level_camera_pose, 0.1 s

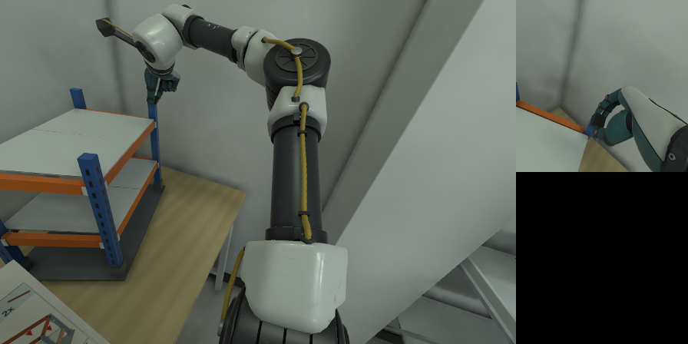R -275 197 637, -28 94 21, -7 -23 97, 21, tips 15 27 124, 24 63 125, 6 64 125, -9 39 59, -21 38 54. Base. Head -76 29. Camera 555, 10 53 84, 98 -19 0
R431549409472594521493477597021t500500500i500500500m500500500r500500500l500500500 B500500500 E500500

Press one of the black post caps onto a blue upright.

R431550409472594521493476597007t502521493i499491497m500490496l500501500
